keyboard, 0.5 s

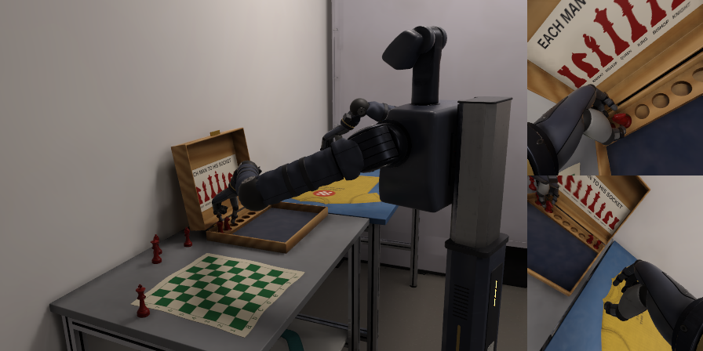R 256 386 1771, 0 100 -1, -90 0 44, 22, tips 15 21 124, 15 73 125, 6 43 74, -10 40 66, -21 39 59. L -159 552 1564, -2 100 3, 89 3 -46, 22, tips 15 -22 124, 15 -73 126, 6 -44 73, -10 -41 64, -22 -40 58. Base. Camera 608, -1 24 97, 100 4 0

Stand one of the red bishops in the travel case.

L> d25 r68 s15 x2 middle 0 0 1 ring 0 1 1 little 1 0 2
